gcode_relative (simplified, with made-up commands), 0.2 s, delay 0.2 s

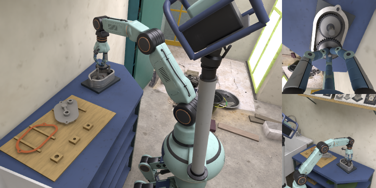R 521 -268 994, 0 -1 -100, 87 -50 1, 4, tips 0 -8 146, 9 6 146, -10 6 147. Base. Camera 86 788 1607, 12 -80 -59, -97 -23 11

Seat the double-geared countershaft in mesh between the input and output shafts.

G91 G1 X0.2 Y0.1 Z-2.0 A0.0 B0.0 C0.0 S21.1
